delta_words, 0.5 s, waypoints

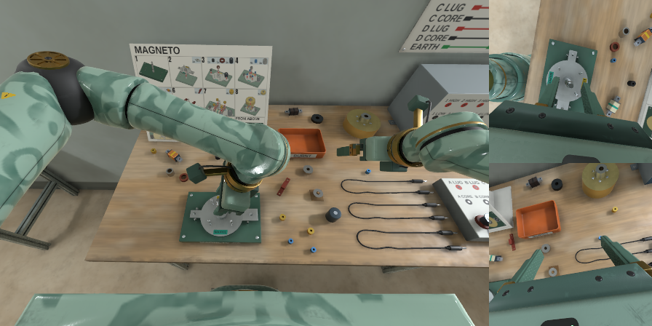R 303 390 305, 1 82 57, 100 0 -1, 110. L -57 430 191, -40 92 2, 3 -1 100, 42. Base. Head 0 55. Camera 538, 0 82 57, 100 0 0

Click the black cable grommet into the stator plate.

R right 0 L left 10 up 26 away 62 cw 31 tipright 1 close 8 B500500500
